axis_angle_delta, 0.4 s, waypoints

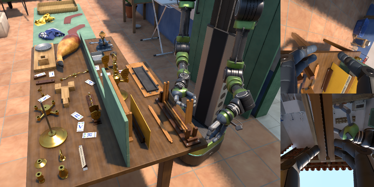R 563 317 216, 36 93 8, -93 36 4, 27, tips 0 -24 145, 12 20 147, -12 20 147. L 600 499 160, 63 -3 -78, 78 -2 63, 44, tips 0 31 145, 12 -30 146, -12 -30 146. Base. Camera 1265 843 947, -47 -63 -62, -80 59 1

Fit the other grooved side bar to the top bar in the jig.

right position: -0.1 2.5 -2.5; rotation: -0.65 -0.05 0.76 8.8; gripper: 1.2; thumb: 0.0 2.4 -0.9; index: 0.0 -2.0 -0.8; middle: 0.0 -2.0 -0.8
left position: 0.0 0.0 0.0; thumb: 0.0 0.0 0.0; index: 0.0 0.0 0.0; middle: 0.0 0.0 0.0
base: 0.0 0.0 0.0
